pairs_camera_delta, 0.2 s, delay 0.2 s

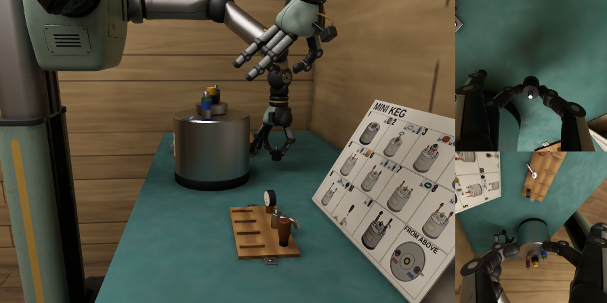R 118 -161 736, -20 77 60, -88 12 -45, 33, tips 0 -26 129, 23 99 133, 0 24 130, -23 103 129. L 159 -4 1166, 0 96 28, 83 16 -54, 21, tips 0 20 144, 23 -79 145, 0 -19 146, -23 -80 145. Base. Camera 388, 0 -96 -28

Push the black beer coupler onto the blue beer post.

R: position x=+0 y=+0 z=+0 grip=+1 thumb thumb_x=+0 thumb_y=+0 thumb_z=+0 index index_x=+0 index_y=+4 index_z=-4 middle middle_x=+0 middle_y=+0 middle_z=+0 ring ring_x=+0 ring_y=+0 ring_z=+0 | L: position x=-1 y=-82 z=-24 grip=-15 thumb thumb_x=+0 thumb_y=-24 thumb_z=-11 index index_x=+0 index_y=+0 index_z=+0 middle middle_x=+0 middle_y=+37 middle_z=-21 ring ring_x=+0 ring_y=+0 ring_z=+0 | base forward=+0 left=+0 turn_left=+0.0
